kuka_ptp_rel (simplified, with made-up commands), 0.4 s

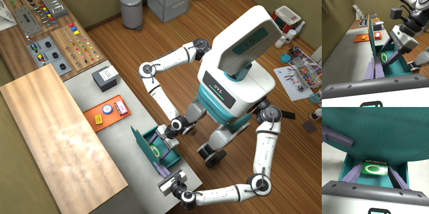R joints 88 13 -104 103 -130 80 -81, 516 -2 858, 56 -1 -83, -2 -100 0, 89. L joints 78 41 -86 70 -38 62 -81, 557 73 944, -2 -86 -50, -100 2 0, 2. Torso joints 337. Base. Camera 752 282 2120, -31 -34 -89, -80 60 4

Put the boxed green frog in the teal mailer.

R: PTP_REL {A1 -2.91, A2 -0.94, A3 -2.46, A4 -2.21, A5 -3.27, A6 -2.10, A7 1.28}
R: GRIP(100.8)
L: GRIP(0.0)
